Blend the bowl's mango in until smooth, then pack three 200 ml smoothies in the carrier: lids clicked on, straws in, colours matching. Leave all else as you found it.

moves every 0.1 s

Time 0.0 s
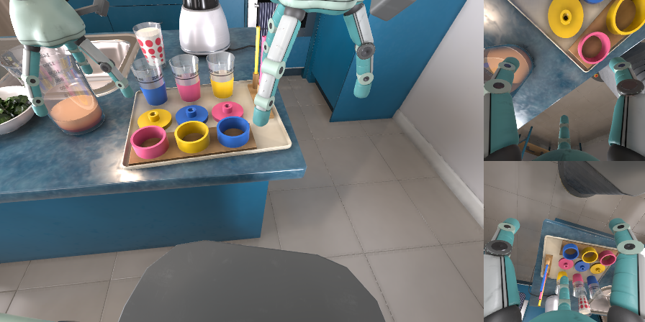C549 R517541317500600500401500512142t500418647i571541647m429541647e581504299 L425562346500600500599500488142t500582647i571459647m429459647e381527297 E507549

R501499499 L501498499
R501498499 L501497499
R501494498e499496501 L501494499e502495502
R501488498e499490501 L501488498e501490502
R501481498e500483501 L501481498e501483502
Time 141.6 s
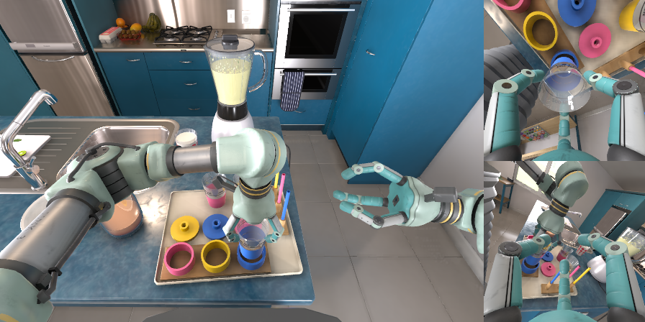C543 R549589321402500520520500598050t500467647i529516646m471517647e622614245 L505623321500600500501500600068t500542646i537479646m463479646e436578320 E500543

L498507499
L499515499
L499522500500499500500
L500525500i490505498
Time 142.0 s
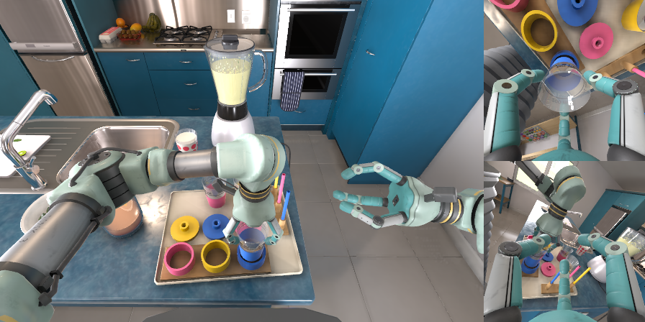C543 R549589321402500520520500598050t500467647i529516646m471517647e622614245 L505627321500600500500500600068t500542646i537479646m463479646e436581319 E500543

L500523499
L499518499
L499512499
hold
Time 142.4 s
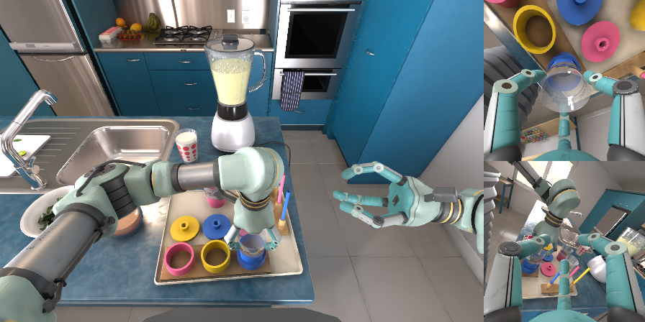C543 R549589321402500520520500598050t500467647i529516646m471517647e622614245 L505634321500600500500500600068t500542646i537479646m463479646e436587317 E500543

hold
L499500498
hold
hold
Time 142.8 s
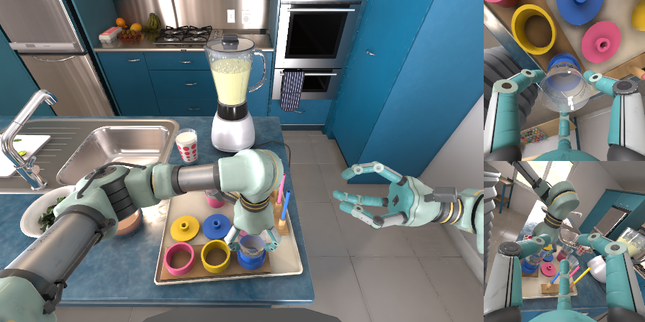C543 R549589321402500520520500598050t500467647i529516646m471517647e622614245 L505634321500600500500500600068t500542646i537479646m463479646e436587317 E500543

Lt500496499i495503499m505503499
Lt500501500i500500501m501500500
Lt500502500i501499500m499499500
Lt500503500i502499500m498499500
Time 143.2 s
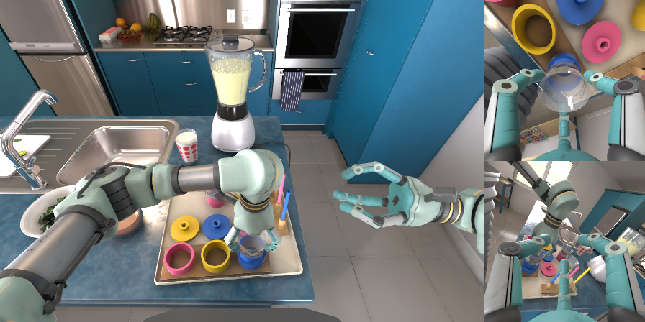C543 R549589321402500520520500598050t500467647i529516646m471517647e622614245 L505634321500600500500500600071t500543646i538478647m463478646e436587317 E500543

Lt500504500i503498499m496498500
Lt500508500i507496500m493496500
L499499499t500511500i509494500m490494500
hold
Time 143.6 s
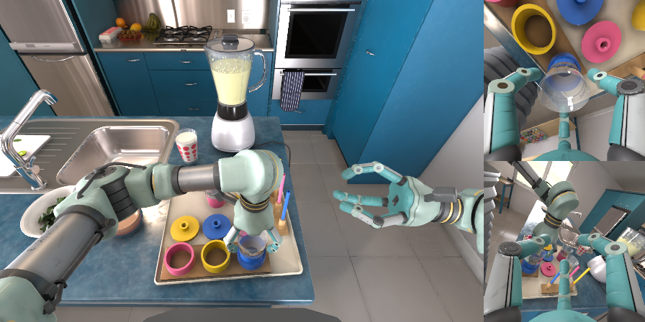C543 R549589321402500520520500598050t500467647i529516646m471517647e622614245 L505635321500600500500500600085t500551646i544475647m456475646e436587317 E500543

hold
Lm498499500
L499496499
L499491499
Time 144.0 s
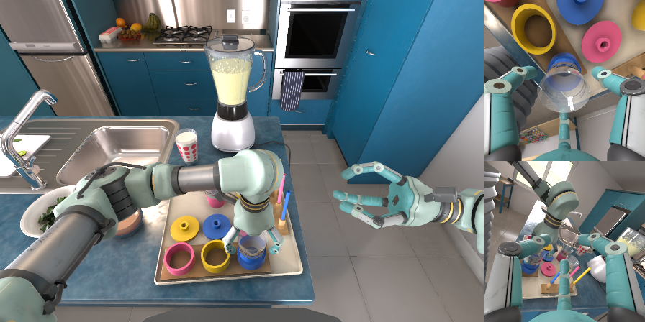C543 R549589321402500520520500598050t500467647i529516646m471517647e622614245 L505635321500600500500500600095t500556646i548472647m452472646e436587317 E500543

L499480499e501486505
L498467499e501475508
L495460506
L488460517
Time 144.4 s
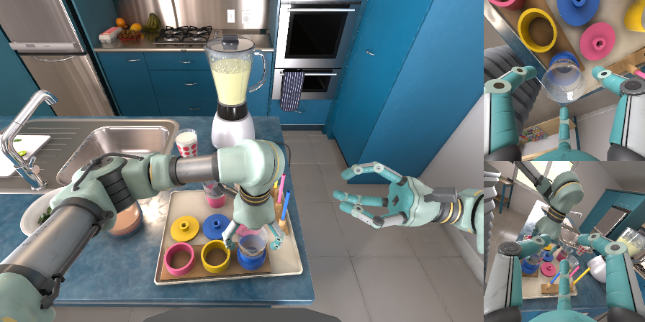C543 R549589321402500520520500598050t500467647i529516646m471517647e622614245 L505627321500600500500500600096t500556646i548472647m451472646e436581319 E500543

L479469533
L470480549
L463490561e480501497
L458495569e483509495
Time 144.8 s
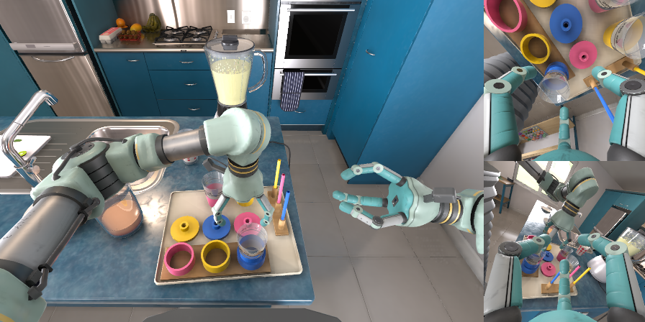C543 R549589321402500520520500598050t500467647i529516646m471517647e622614245 L498620334500600500500500600096t500556646i548472647m451472646e431576320 E500543

L456498571
L456499572501500500500
L458501568
L461504562
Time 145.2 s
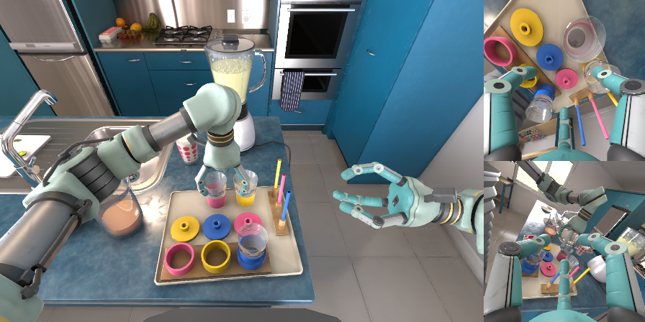C543 R549589320402500520520500598050t500467647i529516646m471517647e622614245 L486620356500600499500501600096t500556646i548472647m451472646e428578318 E500543

L468509549
L479515530
L489516514
L496512504
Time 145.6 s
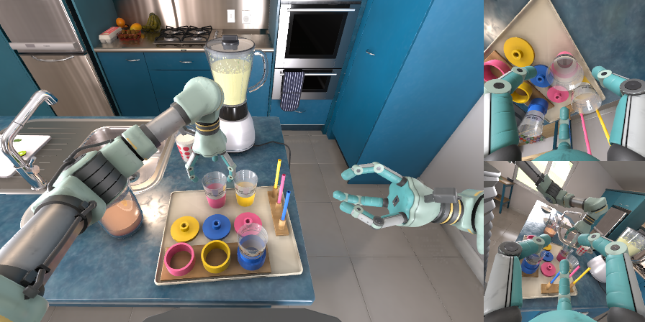C543 R549589320402500520520500598050t500467647i529516646m471517647e622614244 L477624368500600499500501600096t500556646i548472647m451472646e430581318 E500543

hold
hold
hold
hold
